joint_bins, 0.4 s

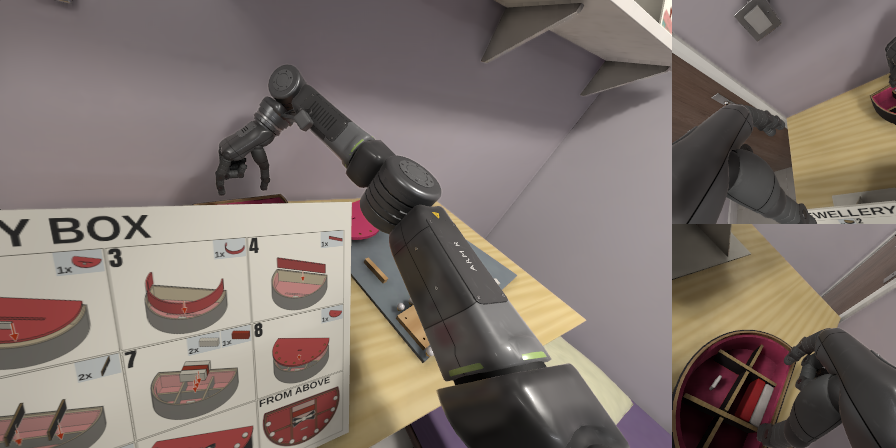R joints 121 26 -85 37 124 -93 -68, 681 -202 119, -1 1 -100, 7 100 1, 50, tips 14 2 124, 15 91 126, 6 44 74, -10 40 66, -21 39 60. L joints 151 17 -67 69 86 -115 52, 510 84 405, 0 0 -100, -100 0 0, 96, tips 15 12 123, 23 -106 124, 6 -106 125, -10 -40 67, -21 -39 60. Torso joints 95. Base. Head -38 22. Camera 232 -58 388, 57 -58 -59, -59 -78 20

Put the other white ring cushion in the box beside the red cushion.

131 142 120 149 135 135 133 137 129 127 128 128 129 128 128 128 128 128 128 128 128 128 128 128 128 128 128 128 128 128 255 128 128 128 128 128 128 128 128 128 128 128 128 128 128 128 128 128 128 128 128 128
